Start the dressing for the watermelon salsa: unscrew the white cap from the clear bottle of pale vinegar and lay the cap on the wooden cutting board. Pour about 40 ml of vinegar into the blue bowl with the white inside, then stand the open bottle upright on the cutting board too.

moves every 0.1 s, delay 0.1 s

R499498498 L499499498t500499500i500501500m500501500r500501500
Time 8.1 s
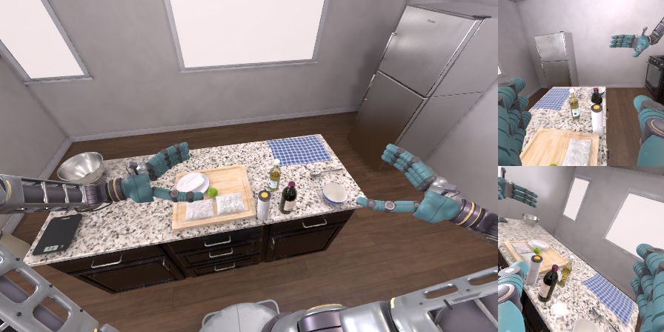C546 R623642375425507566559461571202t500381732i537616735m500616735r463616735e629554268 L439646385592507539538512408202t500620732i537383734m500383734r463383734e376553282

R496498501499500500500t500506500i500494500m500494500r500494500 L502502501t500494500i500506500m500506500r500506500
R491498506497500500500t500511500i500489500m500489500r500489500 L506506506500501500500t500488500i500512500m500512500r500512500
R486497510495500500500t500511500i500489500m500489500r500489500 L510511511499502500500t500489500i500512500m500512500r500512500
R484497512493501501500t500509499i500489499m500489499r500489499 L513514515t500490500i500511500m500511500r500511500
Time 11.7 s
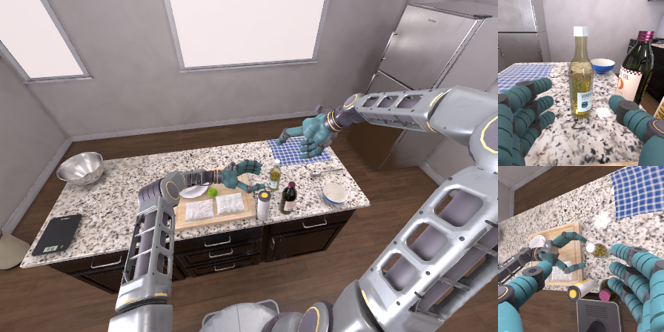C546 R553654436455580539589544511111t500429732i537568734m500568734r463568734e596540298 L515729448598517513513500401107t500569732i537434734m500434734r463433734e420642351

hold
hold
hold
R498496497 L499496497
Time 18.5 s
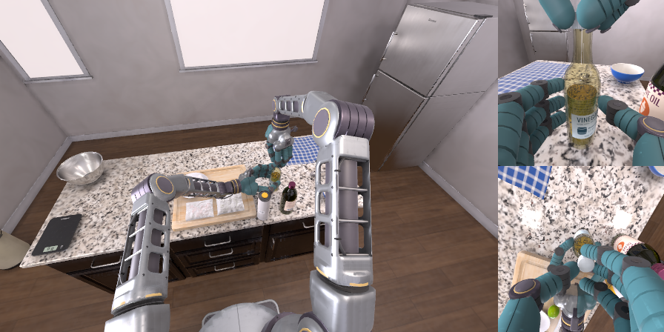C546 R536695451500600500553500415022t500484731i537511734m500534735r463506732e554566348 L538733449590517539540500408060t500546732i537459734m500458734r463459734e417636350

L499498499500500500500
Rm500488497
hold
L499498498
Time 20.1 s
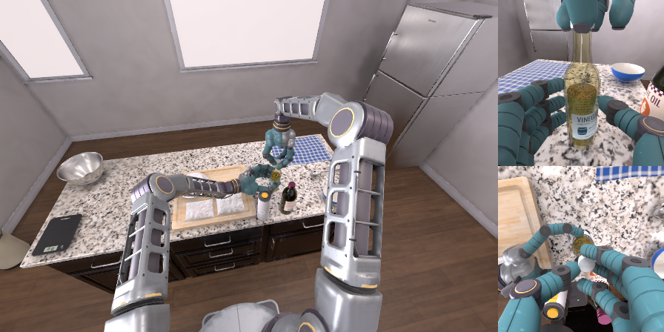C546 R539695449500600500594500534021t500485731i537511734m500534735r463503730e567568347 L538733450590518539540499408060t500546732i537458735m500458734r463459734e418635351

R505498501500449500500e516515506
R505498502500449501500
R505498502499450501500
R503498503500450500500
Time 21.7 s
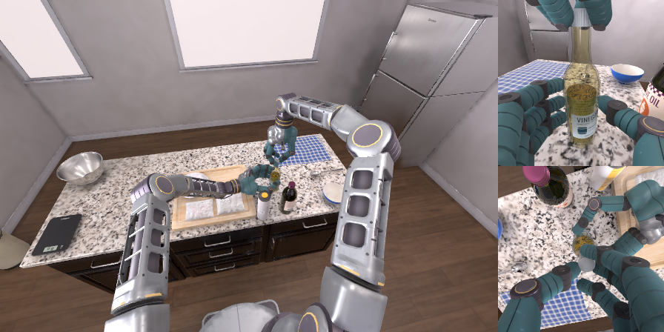C546 R541694455500600499401500489021t500485730i537511734m500534735r463503730e584586353 L537732449590517539540498408060t500546731i537459734m500458734r463459734e417636350

R491498500501449500500
R491498498501449500500e503515506
R492498497500449500500
R494499496500452500500
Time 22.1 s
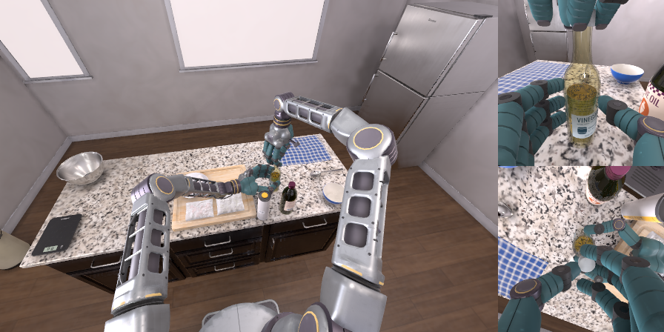C546 R538694454500600499437500422021t500485731i537511734m500534735r463503730e586590354 L538733449590517539540499408060t500546731i537459734m500458734r463459735e417636350

R494498496500457501500
R496498496501470501500t500508497i500497499m500492498
R498498497501487500500t500501500i500499500m500499500
Rt500499500i500501500m500501500r500501500
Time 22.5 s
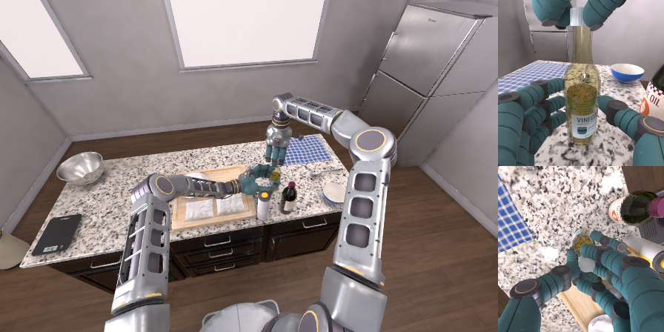C546 R537694454500600500478500402023t500484731i537511734m500535735r463503730e587591354 L538733449590517539540500408060t500546731i537459734m500458734r463459735e417636350

R498499498500500500500t500499500i500502500m500501500r500502500
Rt500498499m500502499r500503500
Rt500498499i500503500m500503500r500504500
Rt500488500i500511500m500509500r500516503
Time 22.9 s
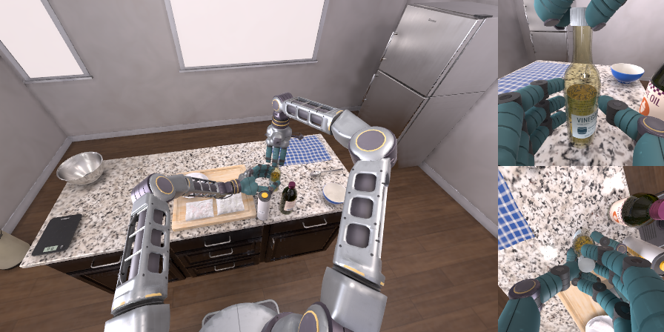C546 R537694454500600500478500402028t500482731i537513733m500538735r463507730e587591354 L538733449590517539540500408060t500546731i537459734m500458734r463459735e417636350

Rt500479500i500524500m500514500r500521503
Rt500481501i500525500m500511500r500522503
Rt500489501i500521500m500504500r500516502
Rt500497501i500505501m500498500
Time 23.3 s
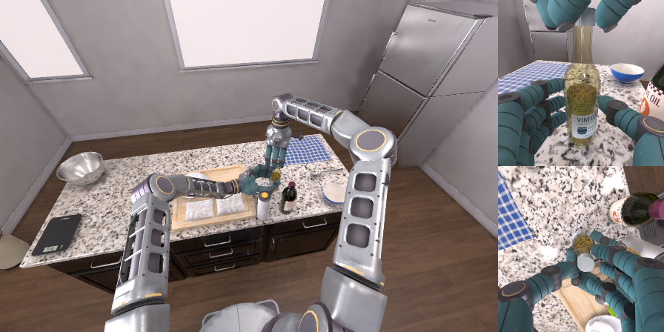C546 R537695453500600500478500403058t500463731i537537733m500549735r463529734e587591354 L538733449590517539540500408060t500546731i537459734m500458734r463459735e417636350

Ri500497501m500496500
Rm500495500
Rm500495500
Rm500495500
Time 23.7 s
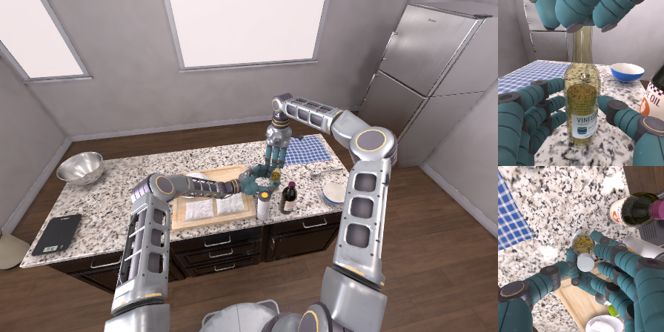C546 R537695454500600500478500403052t500463732i537534734m500543735r463533734e587591354 L538733449590517539540500408060t500546731i537459734m500458734r463459735e417635350

Rm500495500r500501500
R500498499500512500500t500499500m500496500r500502500
R502498501500532500500i500501500m500495500e494503504
R503497502500547500500m500499500
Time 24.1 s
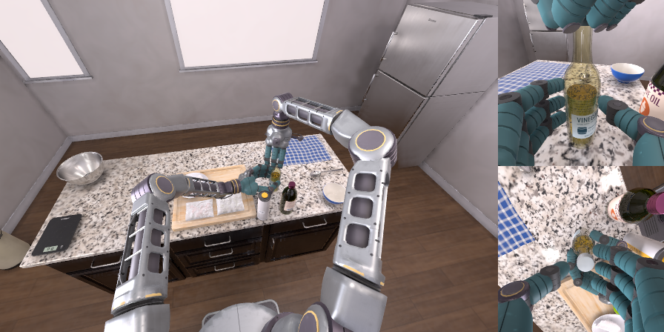C546 R538695454500600500449500414047t500463732i537535734m500538735r463534734e587591354 L538733449590517539540500408060t500546731i537459734m500458734r463459735e417636350

R504497501500551500500m500496500
R504498500500551499500e491498501
R504498499500551499500e492499502
R504497498500545499500t500504500i500496500m500497500r500497500e493498501
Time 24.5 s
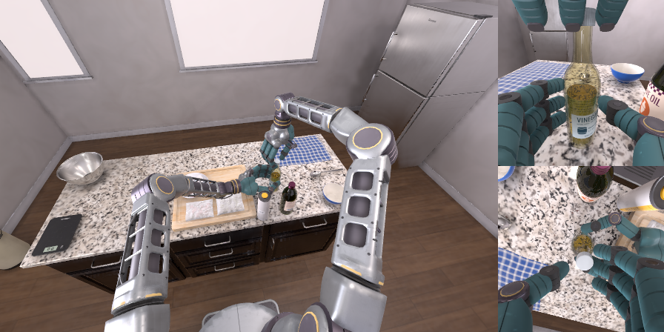C546 R540695455500600500403500475044t500462732i537535734m500535735r463535734e584588354 L538733449590517539540500408060t500546731i537459734m500458734r463459735e417636350

R502497498501525500500t500505500i500495500m500495500r500496500
R499498498500507500500t500505500m500495500r500496500
R499498498t500505500i500495500m500495500r500496500
Rt500505500i500495500m500495500r500496500
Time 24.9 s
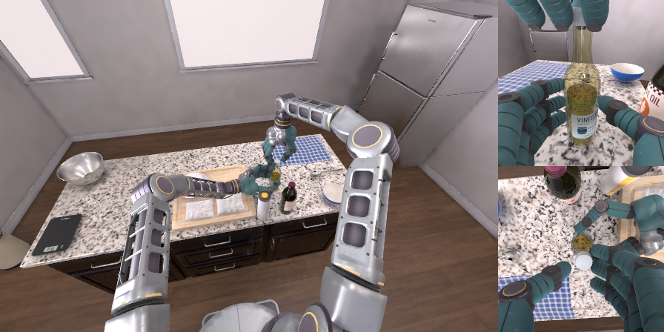C546 R540695455500600500401500488033t500468732i537529734m500529734r463530734e584586353 L538733449590517539540500408060t500546731i537459734m500458734r463459734e417636350

Rt500505500m500495500r500496500
Rt500505500i500495500m500495500r500496500
Rt500505500i500495500m500500499r500496500
Rt500505500m500501500r500496500
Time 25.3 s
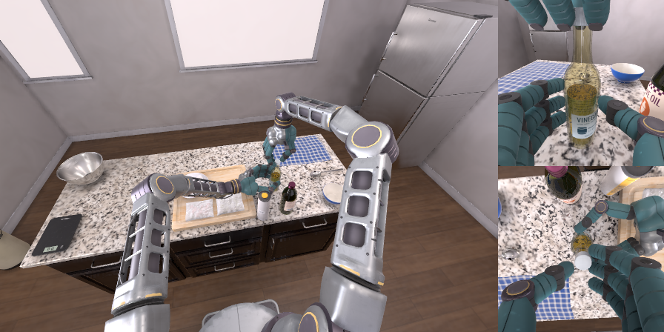C546 R540695455500600500401500488025t500474732i537523734m500527734r463525734e584586353 L538733449590517539540500408060t500546731i537459734m500458734r463459734e417636350

Rt500505500i500495500r500496500
Rt500505500i500495500r500496500 Lt500480495i500512498r500512497
Rt500505500i500495500r500496500
Rt500501500i500501500r500496500
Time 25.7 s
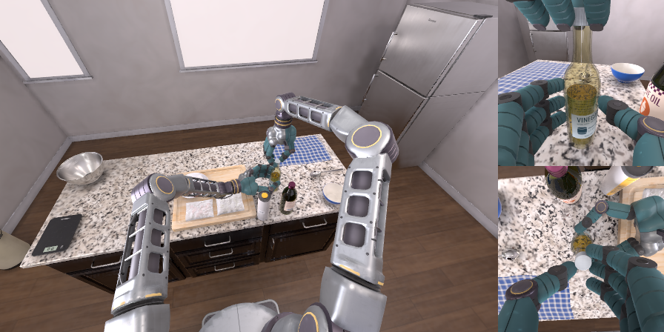C546 R540695455500600499401500488022t500478732i537521735m500528735r463521734e584586353 L538733449590517539540500408060t500546731i537459734m500458734r463459734e417636350

Rr500496501
Rt500499500r500496501
Rr500495500
Rr500494500
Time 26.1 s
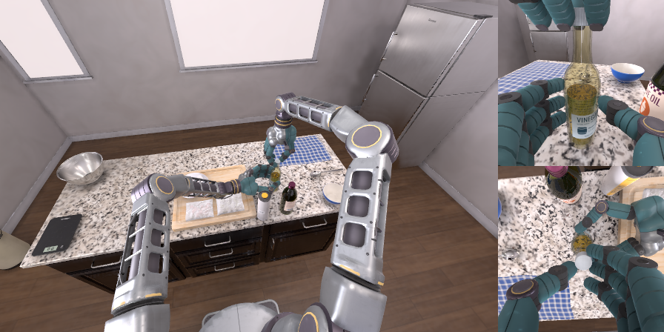C546 R540695455500600499401500488022t500478732i537522735m500528735r463516735e584586353 L538733449590517539540500408060t500546732i537459734m500458734r463459734e417636350

Rr500494500
Rr500494500
Rt500507498i500496499m500496499r500498499
Rt500514495i500493498m500492498r500496497
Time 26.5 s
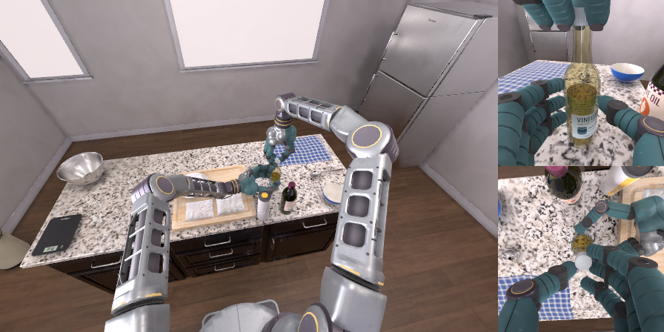C546 R540695455500600500401500488021t500478732i537522735m500528735r463510735e584586353 L538733449590517539540500408060t500546732i537459734m500458734r463459734e417636350

Rt500521491i500489496m500489496r500493495
R498498499501496500500i500489496m500489496
R497497499501484500500t500519492i500488496m500487496r500495498
R496497498500470500500t500518492
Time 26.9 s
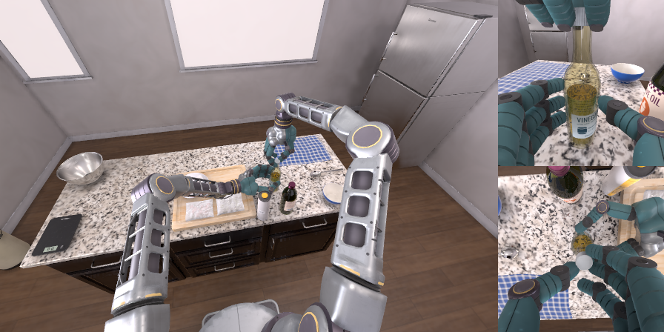C546 R540695455500600500404500472016t500483731i537521734m500527734r463503730e584587353 L538733449590517539540500408060t500546732i537459734m500458734r463459734e417636350

R495497498500460500500
R495497498500455500500i500487496
R495497497501454500500e502515507
R495497496501455500500e503514505
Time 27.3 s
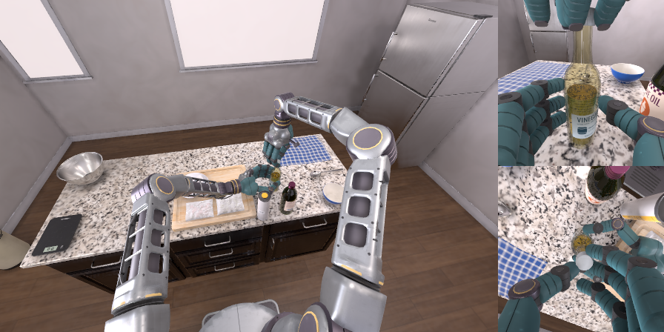C546 R538695454499600499436499424016t500483731i537521735m500527735r463502730e586590354 L538733449590517539540500408060t500546732i537459734m500458734r463459734e417636350

R496497496501459500500e502512505
R497497496500468499500
R499496497500483500500t500516493m500485495
R499495498
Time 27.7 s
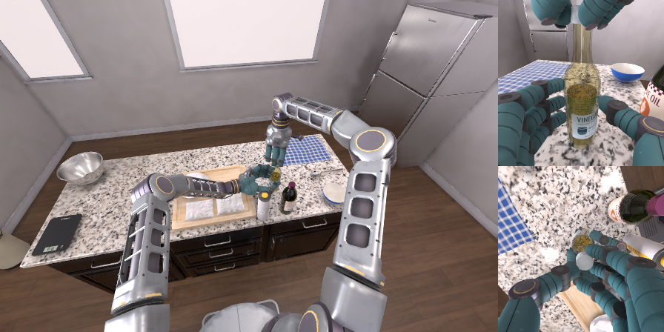C546 R537694453500600499478499402016t500484730i537521735m500528735r463502730e588592354 L538733449590518539540500408060t500546732i537459735m500458734r463459734e417635350

R500493499
R499493499
hold
hold
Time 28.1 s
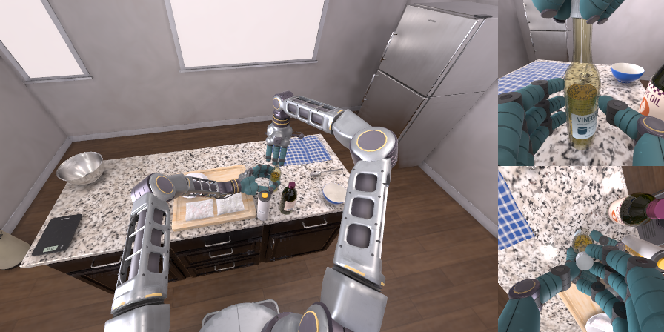C546 R537692454500600500477499403016t500484730i537521735m500528735r463502730e588591354 L538733449590518539540500408060t500546732i537459735m500458734r463459734e417635350

hold
R499488499
R498477499t500515494i500486494
R492468500
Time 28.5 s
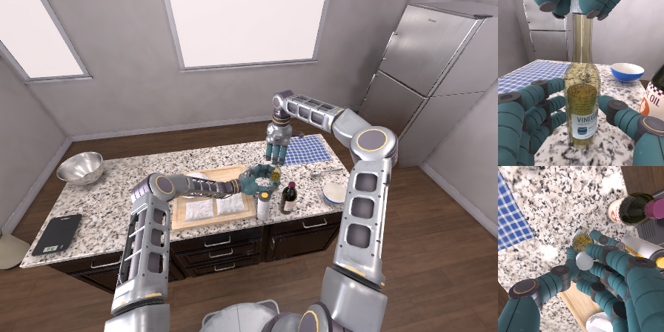C546 R537688454499600500477500403016t500484730i537521735m500528735r463502730e587589353 L537733449590518539540500408060t500546732i537459735m500458734r463459734e417635350

R482468501501500499500
R466477505
R452488508501500500500e464511517
R445496510502499500500e460516520
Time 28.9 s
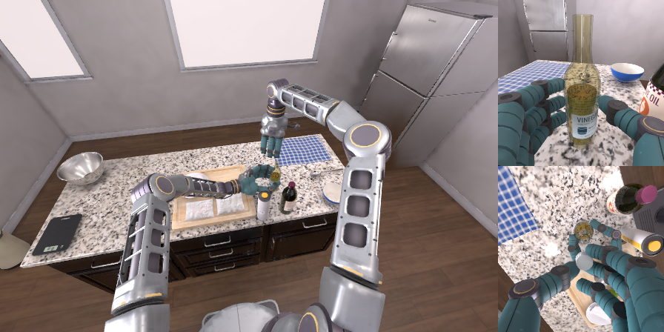C546 R524679457499600501477500403016t500483731i537520735m500527735r463502730e577588356 L538733449590517539540500408060t500546732i537459735m500458734r463459734e417636351

R445498510
R445496509502500500500
R445496509503500501500
R446497509504500501500
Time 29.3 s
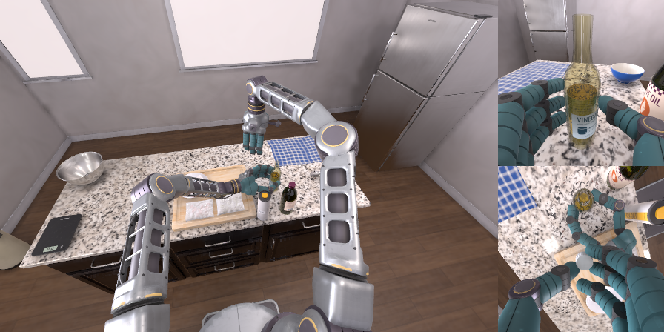C546 R501678461499600502478502403016t500483731i537520735m500527735r463502730e559592362 L538733449590517539540500408060t500546732i537459735m500458734r463459734e417635350

R446500509 L500498498
R446506510503500500500
R448513510504500500500
R454524510504500501500
